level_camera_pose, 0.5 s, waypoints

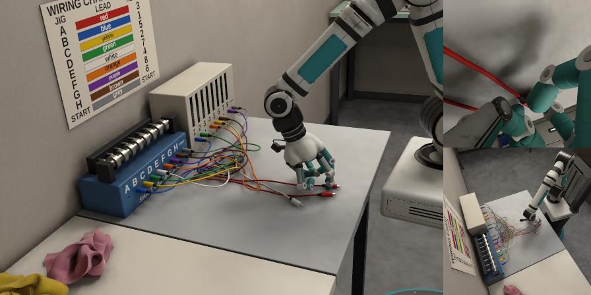R 204 656 1098, 39 91 -10, 89 -41 -22, 35, tips 0 28 100, 26 -8 108, 14 19 146, -14 20 146, -26 -9 108. Camera 666, -3 43 90, 100 8 0
R551664525539591490589459478035t500500500i500500500m500500500r500500500l500500500

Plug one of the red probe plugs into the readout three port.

R551664525539591490589460478018m490487491r509487492l500500501
